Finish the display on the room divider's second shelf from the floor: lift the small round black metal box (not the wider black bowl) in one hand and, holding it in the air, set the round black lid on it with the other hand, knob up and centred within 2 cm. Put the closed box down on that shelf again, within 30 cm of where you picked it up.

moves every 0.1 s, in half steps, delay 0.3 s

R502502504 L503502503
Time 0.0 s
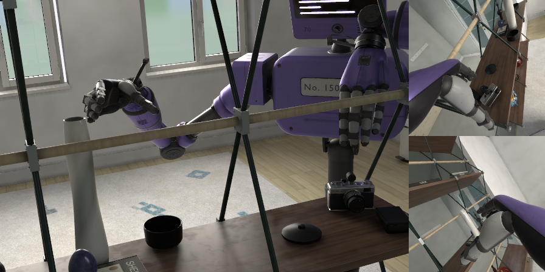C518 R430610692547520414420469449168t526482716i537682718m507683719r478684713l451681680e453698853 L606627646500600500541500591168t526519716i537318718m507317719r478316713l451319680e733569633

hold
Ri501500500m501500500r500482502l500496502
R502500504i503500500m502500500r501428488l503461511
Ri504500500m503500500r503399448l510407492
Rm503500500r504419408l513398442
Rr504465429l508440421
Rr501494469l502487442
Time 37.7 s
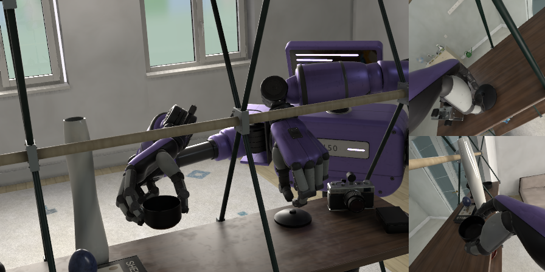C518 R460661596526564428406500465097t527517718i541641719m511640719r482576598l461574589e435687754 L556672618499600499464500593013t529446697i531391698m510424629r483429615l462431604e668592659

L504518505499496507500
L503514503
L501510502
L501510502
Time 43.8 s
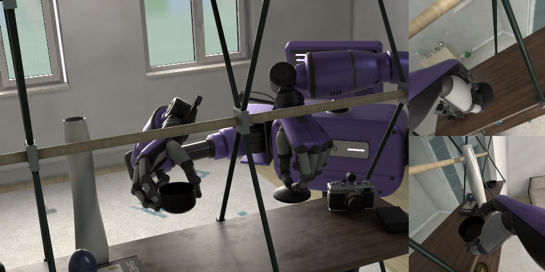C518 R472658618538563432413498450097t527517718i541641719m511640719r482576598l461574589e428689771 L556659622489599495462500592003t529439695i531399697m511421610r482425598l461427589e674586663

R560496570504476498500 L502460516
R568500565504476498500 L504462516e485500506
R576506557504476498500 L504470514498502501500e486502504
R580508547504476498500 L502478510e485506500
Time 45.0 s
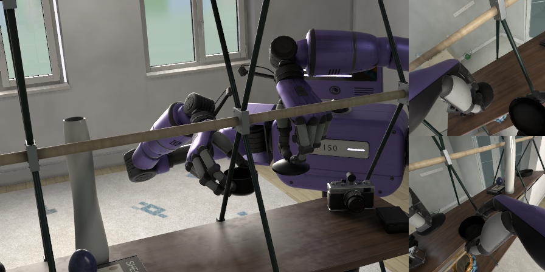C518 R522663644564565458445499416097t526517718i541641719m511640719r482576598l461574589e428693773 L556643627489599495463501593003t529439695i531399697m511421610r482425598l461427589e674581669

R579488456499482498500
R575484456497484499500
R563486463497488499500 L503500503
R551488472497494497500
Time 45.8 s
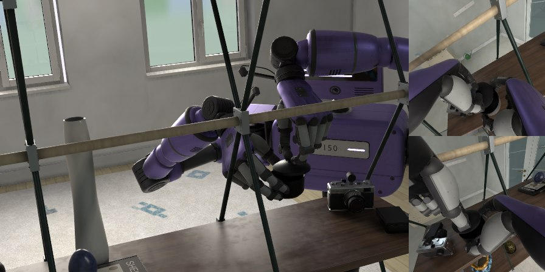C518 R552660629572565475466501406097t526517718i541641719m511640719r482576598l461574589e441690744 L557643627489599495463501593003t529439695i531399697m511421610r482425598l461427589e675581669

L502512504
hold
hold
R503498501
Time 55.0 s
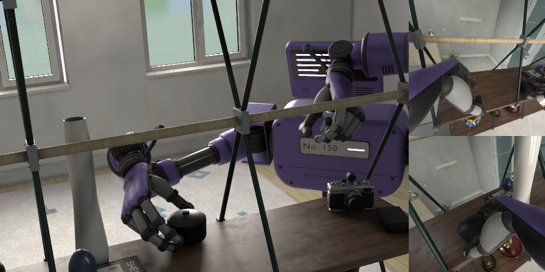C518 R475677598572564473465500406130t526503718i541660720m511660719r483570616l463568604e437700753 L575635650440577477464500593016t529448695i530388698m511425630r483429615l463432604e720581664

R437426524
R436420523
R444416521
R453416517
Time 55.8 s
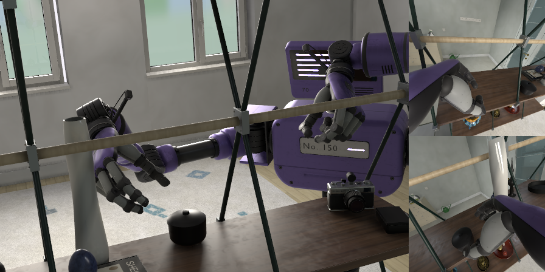C518 R452647606573564474466501406130t526503718i541660720m511660719r483570616l463568604e437678750 L575635650440576477463500593016t529448695i530388698m511425630r483429615l463432604e719580664

hold
hold
R502500504
hold
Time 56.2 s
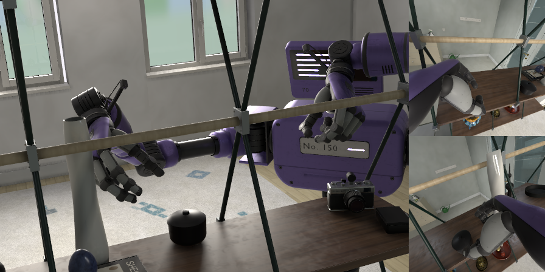C518 R450643606572565474465501406130t526503718i541660720m511660719r483570616l463568604e438674749 L575635650440577477464500593016t529448695i530388698m511425630r483429615l463432604e720581664

hold
hold
hold
hold
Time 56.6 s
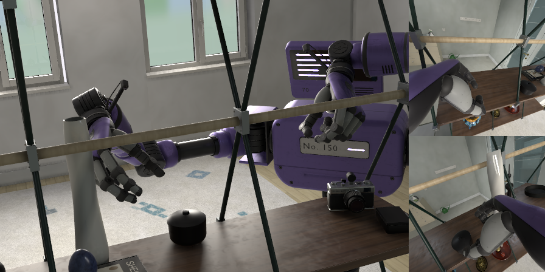C518 R450643606572565473465500406130t526503718i541660720m511660719r483570616l463568604e438675749 L575635650440577477464500593016t529448695i530388698m511425630r483429615l463432604e720581664

hold
hold
hold
hold
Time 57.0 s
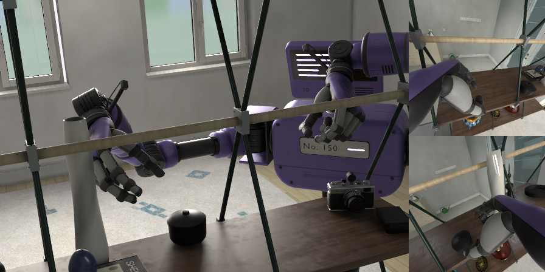C518 R450643606572565473465500406130t526503718i541660720m511660719r483570616l463568604e438675749 L575635650440577477464500593016t529448695i530388698m511425630r483429615l463432604e720581664

hold
hold
hold
hold
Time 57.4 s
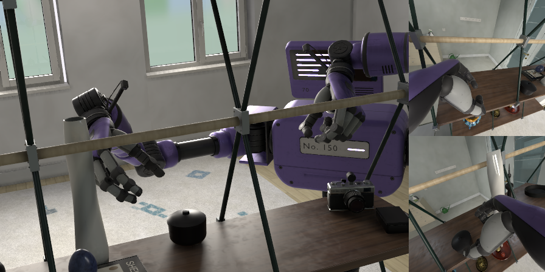C518 R450643606572565473465500406130t526503718i541660720m511660719r483570616l463568604e438675749 L575635650440577477464500593016t529448695i530388698m511425630r483429615l463432604e720581664

done
